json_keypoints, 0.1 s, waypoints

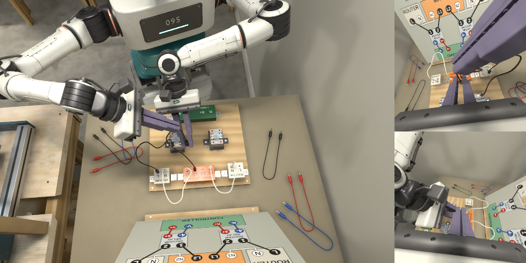R 476 -113 295, 20 68 -70, 96 -29 0, 2. L 492 -86 184, 62 -7 -78, -28 -95 -14, 13. Base. Camera 780 -145 930, -38 13 -91, 36 93 -2
{"right": {"points": [451.6, -194.7, 379.6, 465.3, -109.9, 295.1, 486.6, -116.3, 295.1]}, "left": {"points": [417.7, -78.2, 277.9, 487.7, -102.0, 181.9, 496.9, -70.6, 186.5]}, "base": [0.0, 0.0, 0.000]}

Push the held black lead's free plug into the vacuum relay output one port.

{"right": {"points": [450.8, -194.8, 379.4, 464.3, -109.6, 295.1, 487.4, -116.6, 295.2]}, "left": {"points": [417.5, -77.8, 277.9, 489.4, -95.7, 183.0, 495.0, -76.7, 185.8]}, "base": [0.2, -0.2, 0.000]}
